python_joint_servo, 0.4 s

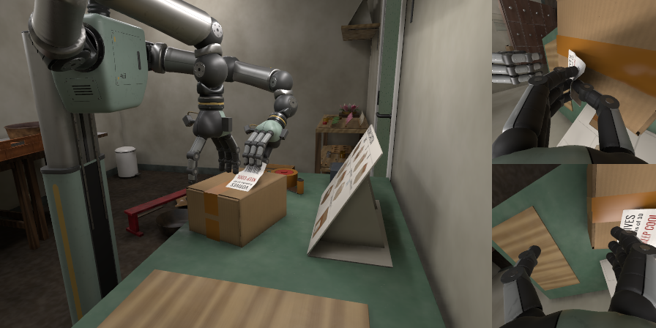R joints 118 51 -127 116 -73 9 89, 462 -307 210, -3 -5 -100, 48 87 -6, 110, tips 0 -64 145, 23 63 147, 0 63 146, -23 63 147. L joints 80 5 -94 53 -59 43 28, 547 -141 188, -38 -69 -62, 29 55 -78, 0, tips 0 6 144, 23 -3 145, 0 -7 148, -23 -4 145. Torso joints 784. Base. Camera 643 -1035 427, -13 96 -26, 99 13 -3
right.servo_j([2.054, 0.898, -2.209, 2.024, -1.280, 0.160, 1.554])
right.gripper.move(0.110)
right.move_thumb(0.000, -0.064, 0.145)
right.move_index(0.023, 0.063, 0.147)
right.move_middle(0.000, 0.063, 0.146)
right.move_ring(-0.023, 0.063, 0.147)
left.servo_j([1.403, 0.087, -1.649, 0.934, -1.025, 0.756, 0.486])
left.gripper.move(0.000)
left.move_thumb(0.000, 0.006, 0.144)
left.move_index(0.023, -0.003, 0.145)
left.move_middle(0.000, -0.007, 0.148)
left.move_ring(-0.023, -0.004, 0.145)
torso.move(0.784)
base.move(0.000, 0.000, 0.000)

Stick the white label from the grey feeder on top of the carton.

right.servo_j([1.956, 0.766, -2.211, 1.947, -1.186, 0.129, 1.617])
right.gripper.move(0.109)
right.move_thumb(0.000, -0.065, 0.145)
right.move_index(0.023, 0.064, 0.147)
right.move_middle(0.000, 0.062, 0.146)
left.servo_j([1.399, 0.086, -1.668, 0.910, -1.022, 0.775, 0.466])
left.move_thumb(0.000, 0.001, 0.142)
left.move_middle(0.000, 0.002, 0.144)
torso.move(0.783)
